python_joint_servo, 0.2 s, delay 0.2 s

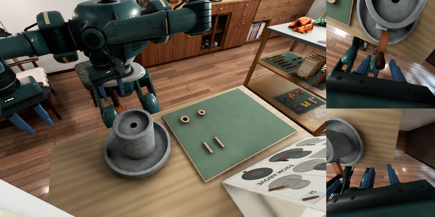R joints 101 67 -82 112 -78 104 -148, 399 -301 227, 1 3 -100, 27 -96 -3, 34. L joints 106 -2 -91 103 -75 86 -66, 294 -92 178, 1 1 -100, 16 -99 -1, 52. Torso joints 346. Base. Camera 772 -113 535, -65 30 -70, 43 90 -2
right.servo_j([1.764, 1.165, -1.423, 1.957, -1.353, 1.813, -2.586])
right.gripper.move(0.034)
left.servo_j([1.851, -0.026, -1.584, 1.806, -1.306, 1.497, -1.160])
left.gripper.move(0.052)
torso.move(0.346)
base.move(0.000, 0.000, 0.000)

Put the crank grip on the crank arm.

right.servo_j([1.764, 1.163, -1.423, 1.957, -1.353, 1.813, -2.584])
left.servo_j([1.921, 0.113, -1.478, 1.870, -1.203, 1.599, -1.202])
